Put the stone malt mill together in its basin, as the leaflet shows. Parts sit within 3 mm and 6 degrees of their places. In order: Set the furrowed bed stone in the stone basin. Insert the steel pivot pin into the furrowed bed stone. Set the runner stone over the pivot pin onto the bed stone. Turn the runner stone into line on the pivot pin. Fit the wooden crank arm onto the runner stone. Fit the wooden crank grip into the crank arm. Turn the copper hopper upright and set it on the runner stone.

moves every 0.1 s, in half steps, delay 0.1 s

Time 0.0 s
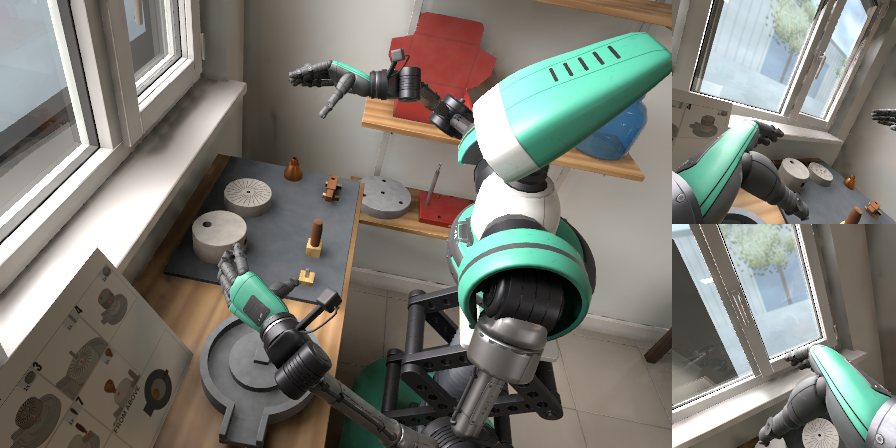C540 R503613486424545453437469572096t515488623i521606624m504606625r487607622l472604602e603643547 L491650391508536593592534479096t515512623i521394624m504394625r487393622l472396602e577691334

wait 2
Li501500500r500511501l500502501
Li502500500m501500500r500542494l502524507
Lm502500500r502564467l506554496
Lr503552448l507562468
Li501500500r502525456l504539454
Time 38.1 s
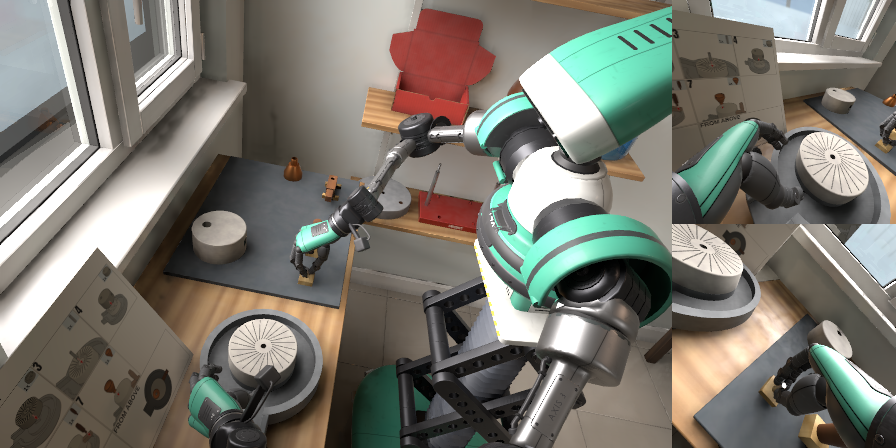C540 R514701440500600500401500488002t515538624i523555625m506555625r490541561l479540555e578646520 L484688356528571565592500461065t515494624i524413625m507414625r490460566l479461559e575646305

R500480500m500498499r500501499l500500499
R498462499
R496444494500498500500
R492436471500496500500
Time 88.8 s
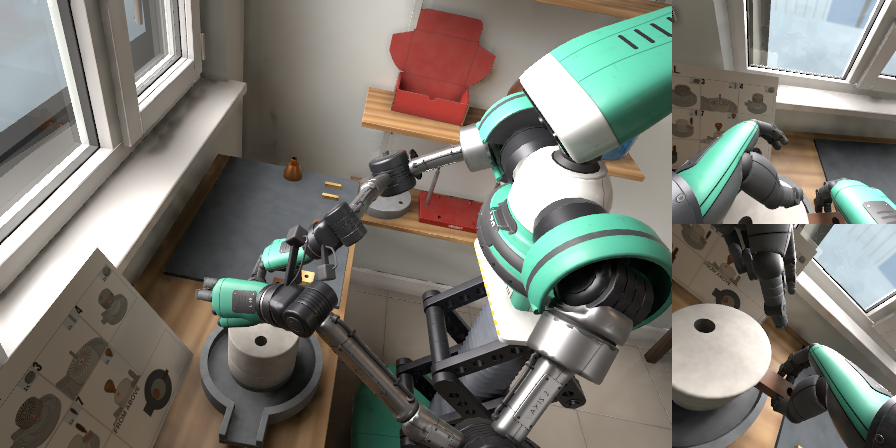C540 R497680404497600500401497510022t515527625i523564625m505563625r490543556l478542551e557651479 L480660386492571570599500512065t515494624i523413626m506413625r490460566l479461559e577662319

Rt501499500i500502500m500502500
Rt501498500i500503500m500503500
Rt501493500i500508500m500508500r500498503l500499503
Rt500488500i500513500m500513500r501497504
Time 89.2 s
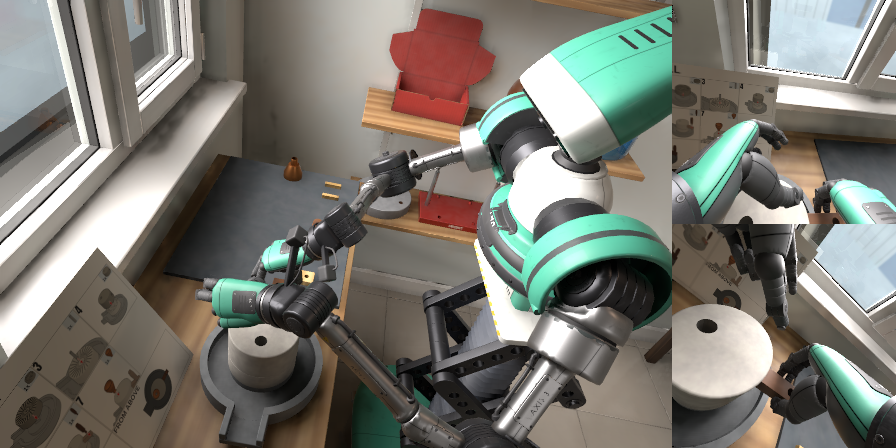C540 R497681404497600500400497509027t515525625i523567626m505566626r490543556l478542551e557651479 L480660385492571570599500512065t515494624i523413626m506413625r490460566l479461559e577662319

Rt500488500i500514500m501514500r500498506l501498506
Rl501500504
Rl500500503
Rr500500502l500500502
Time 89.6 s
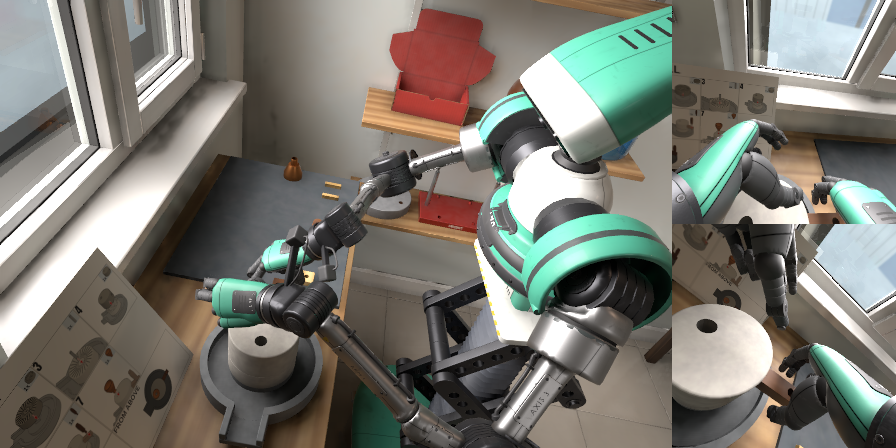C540 R497680404497600500400497509054t515513625i523581626m506581626r490540562l478540556e557651479 L480660386492571570599500512065t515494624i523413626m506413625r490460566l479461559e577662319

Rr500500502
hold
Rr500500502l501500501
Rr500500502
R500490500
R502474501l500499501
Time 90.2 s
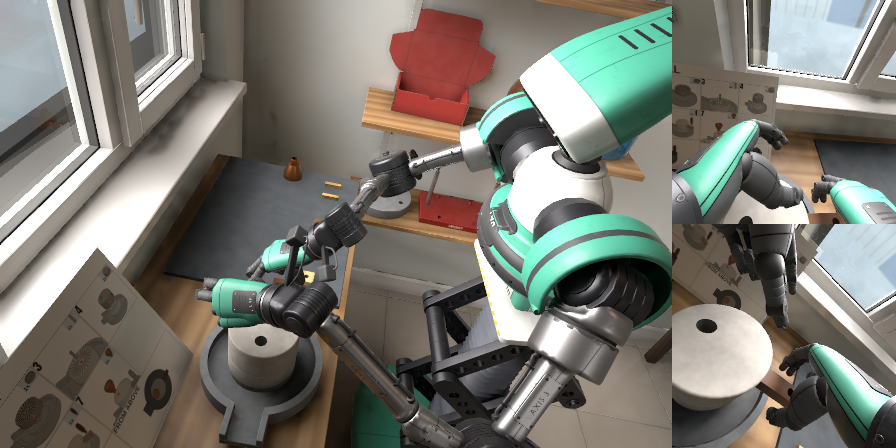C540 R497680404497600500400497509056t515511625i523582626m506582626r490540566l479540559e557651479 L480660386492571570599500512065t515494624i523413626m506413625r490460566l479461559e577662319

R506454510497502501500
R511440528491504500500
R520440555483506503500e513498560
R528454583475508505500e534510593
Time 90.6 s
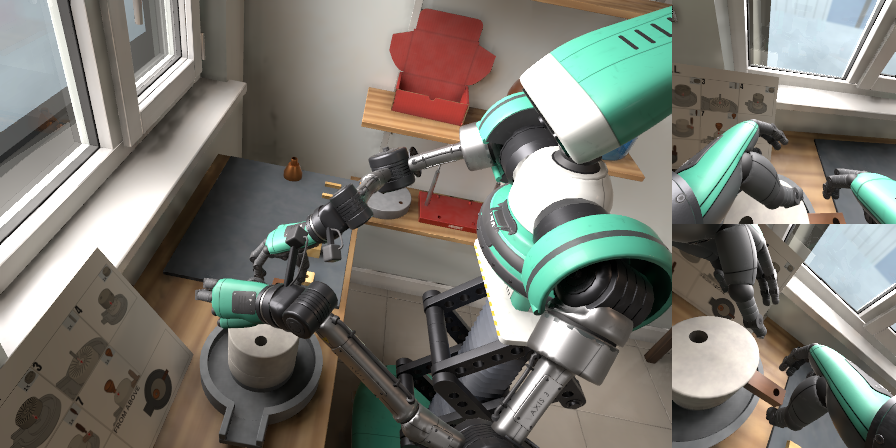C540 R498672406497600497401497511056t515511625i523582626m506582626r490540566l478539560e556650481 L480660385492571570599500512065t515494624i523413626m506413625r490460566l479461559e577662319

R535472605470510505500e559520614
R538488613468510506500
R538500613468510506500
R539508611468512506500
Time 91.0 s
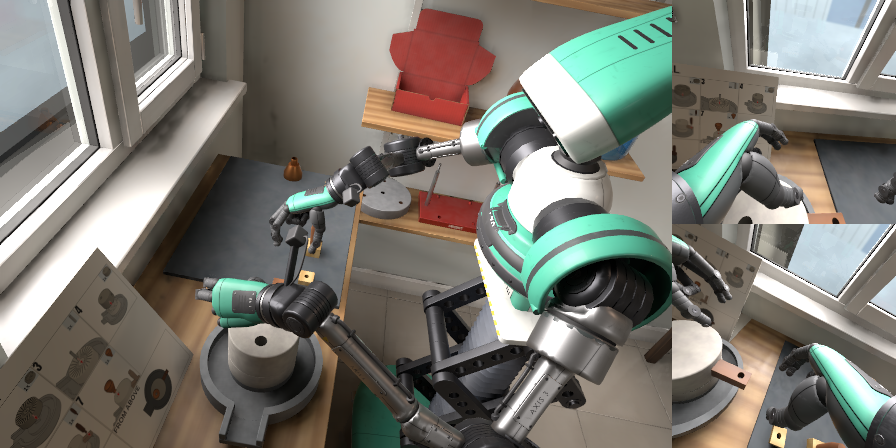C540 R505665427490596475402495519056t515511625i523582626m506582626r490540566l478539560e567653502 L480660386492571570599500512065t515494624i523413626m506413625r490460566l479461559e577662319

R539512611468512506500
R539514611467512508500e641450617
R537516610467510508500
R537520606468510506500
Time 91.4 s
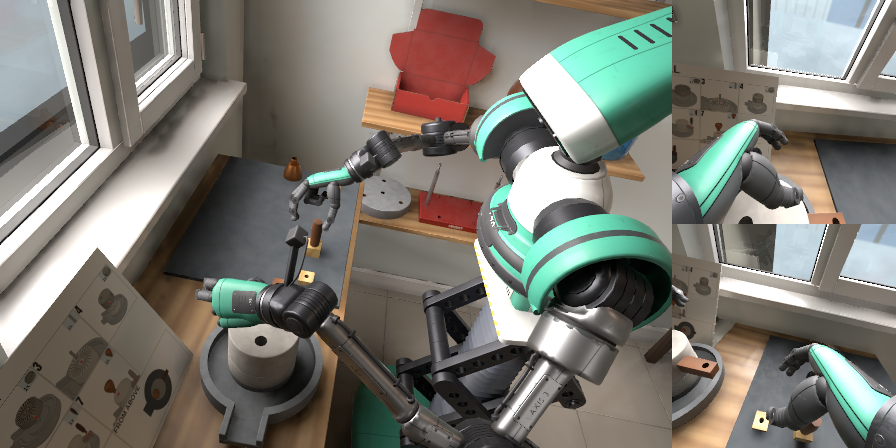C540 R513668449482587455404495528056t515511625i523582626m506582626r490540566l478539560e594650526 L480660386492571570599500512065t515494624i523413626m506413625r490460566l479461559e577662319

R532524597472510506500
R527526580477508506500
R524528568477506506500e513314518 Le499500502
R526532560479504503500
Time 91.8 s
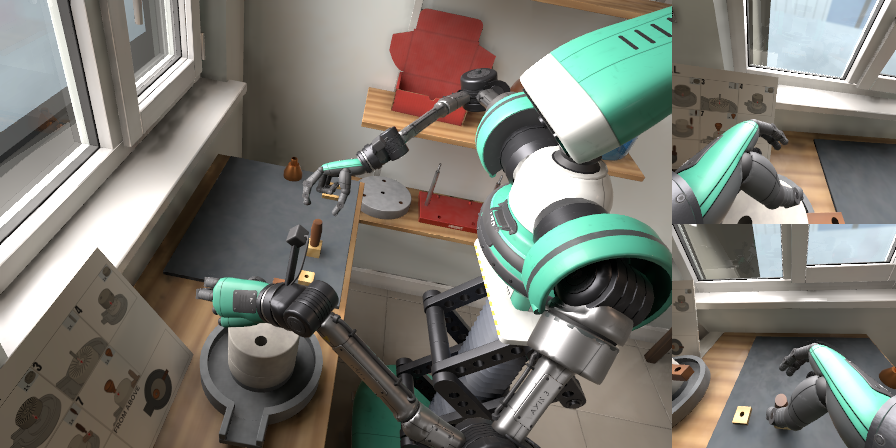C540 R518671466475577442407497535056t515511625i523582626m506582626r490540566l478539560e615619542 L480660386492571570599500512065t515494624i523413626m506413625r490460566l479461559e577662319

R524532563481506502500
R521528548484504501500
R512514526
hold
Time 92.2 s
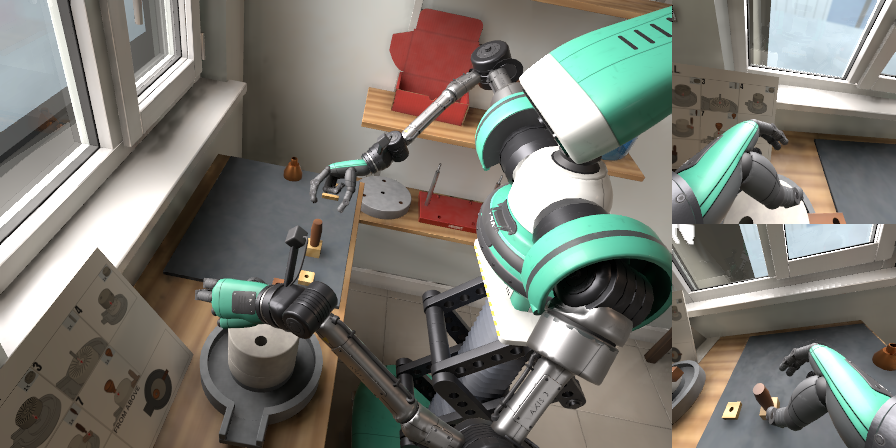C540 R522678478472568432408500538056t515511625i523582626m506582626r490540566l478539560e618602542 L480660386492571570599500512065t515494624i523413626m506413625r490460566l479461559e577662319

hold
hold
hold
R489522477t500501500i500498500m500497500
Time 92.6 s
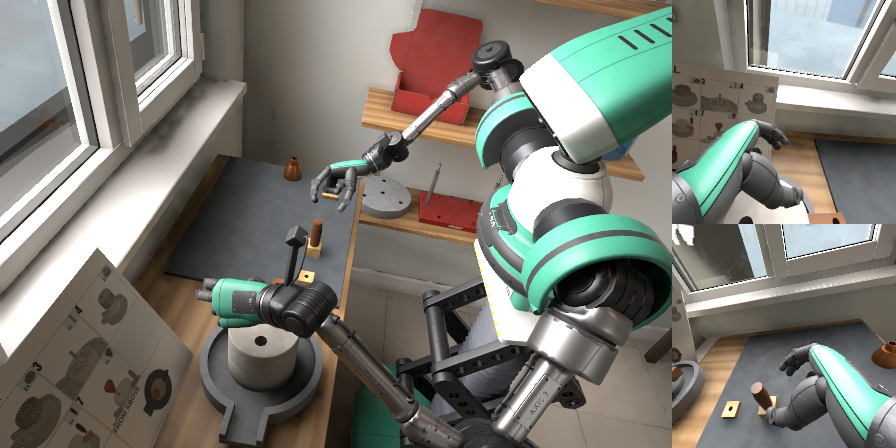C540 R523678478472568432408500538056t515511625i523582626m506582626r490540566l478539560e618602542 L480660385492571570599500512065t515494624i523413626m506413625r490460566l479461559e577662319

R482544455t500504500i500496500m500495500
R478552449500502500500i500496500m500495500
R481542457t500504500i500495500m500494500
R487530469t500504500i500495500m500494500
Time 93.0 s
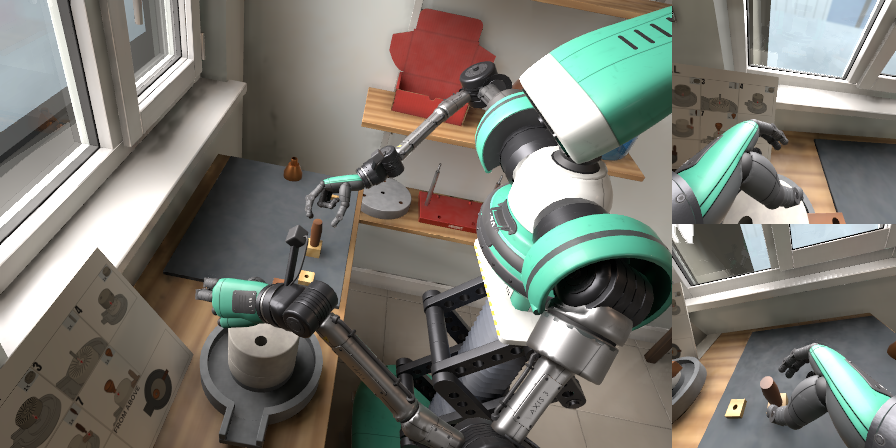C540 R519686470472567432408500539049t515514625i523579626m506577626r490540566l478539560e615616542 L480660386492571570599500512065t515494624i523413626m506413625r490460566l479461559e577662319

R493520479t500504500i500494500m500494500
R496510489t500505500i500494500m500494500
Rt500505500i500494500m500494500
Rt500505500i500494500m500494500
